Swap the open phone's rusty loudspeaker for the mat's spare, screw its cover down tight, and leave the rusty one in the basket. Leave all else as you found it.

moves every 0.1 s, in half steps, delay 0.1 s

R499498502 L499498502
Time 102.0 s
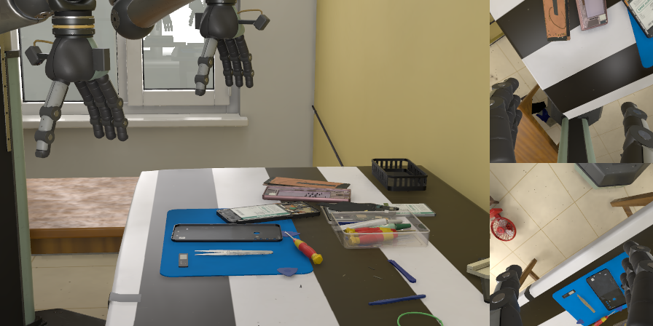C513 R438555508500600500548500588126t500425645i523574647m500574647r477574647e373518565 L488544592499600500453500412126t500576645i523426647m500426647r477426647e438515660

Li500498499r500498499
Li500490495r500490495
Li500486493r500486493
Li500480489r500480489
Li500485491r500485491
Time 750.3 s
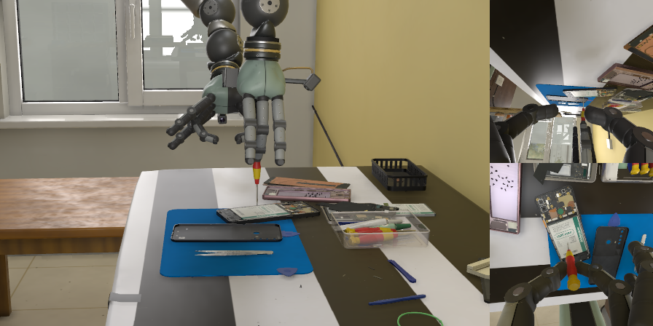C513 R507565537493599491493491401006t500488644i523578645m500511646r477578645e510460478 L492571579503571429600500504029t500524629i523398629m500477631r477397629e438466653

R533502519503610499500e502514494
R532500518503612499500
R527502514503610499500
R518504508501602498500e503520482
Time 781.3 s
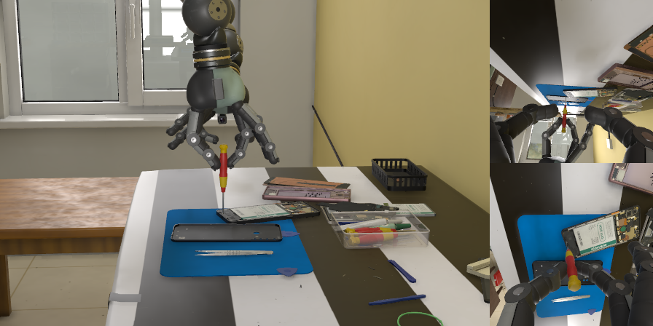C513 R491568530510599495599491509006t500488644i523578645m500511646r477578645e509450481 L492571579503571429600500504029t500524629i523398629m500477631r477397629e438466653

R496504500501610498500
R496504500503614499500
R496504500503616499500
R496504498500616500500
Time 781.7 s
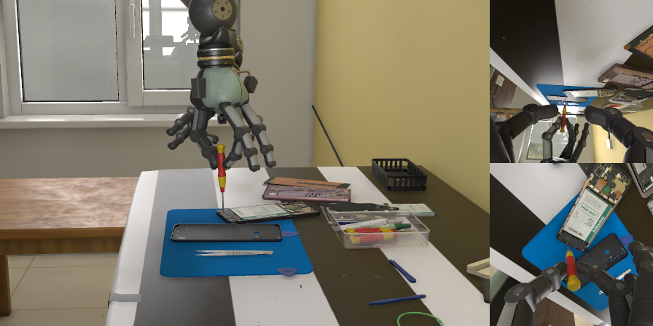C513 R490568531503599490568491428005t500488644i523578645m500511646r477578645e510459478 L492571579503571429600500504029t500524629i523398629m500477631r477397629e438466653

R496504498500616500500e503516488
R497504501500618500500
R499504502501616498500e505516478
R498504499501614498500e506514476
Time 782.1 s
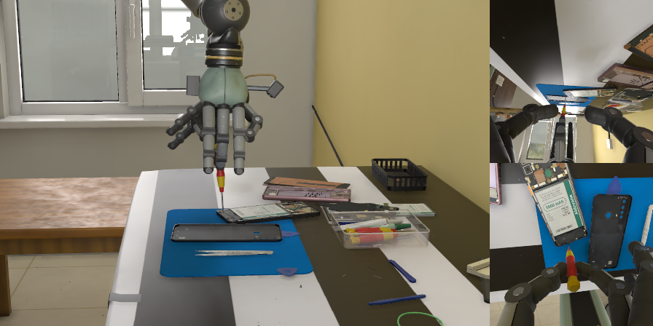C513 R489568531494599491500491400005t500488644i523578645m500511646r477578645e511462476 L492571579503571429600500504029t500524629i523398629m500477631r477397629e438465653

R501504498501616498500
R500504500502616501500e507526464
R499504497502616501500e506512470
R499504497501616498500
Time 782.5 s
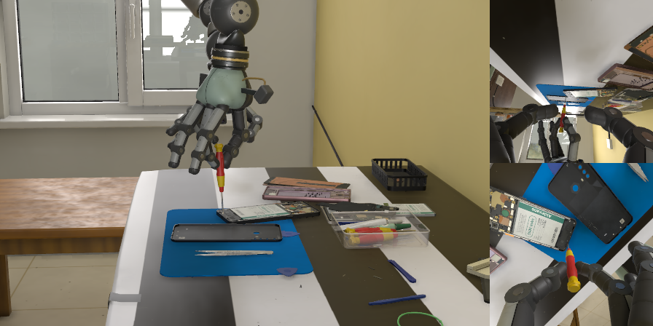C513 R490568532489599498425491435005t500488644i523578645m500511646r477578645e512466469 L492571578503571429600500504029t500524629i523398629m500477631r477397629e438466653

R501504498501616498500
R499504497502614501500
R500504496500616500500e498534469
R500504496500618500500e500510485
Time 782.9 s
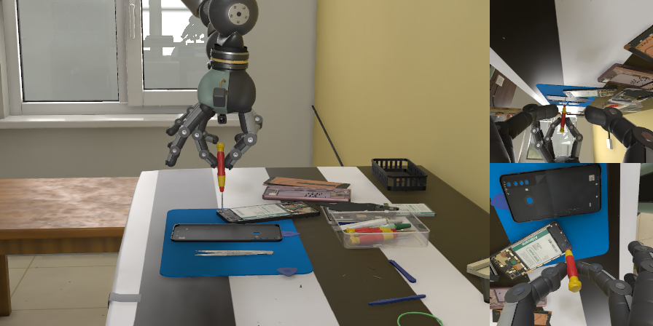C513 R490568532492599507401491514005t500488644i523578645m500511646r477578645e513472461 L492571579503571429600500504029t500524629i523398629m500477631r477397629e438466653

R500504496501616498500e500506489
R500504496501614498500
R498504495502612501500
R498504495502612501500e497512507
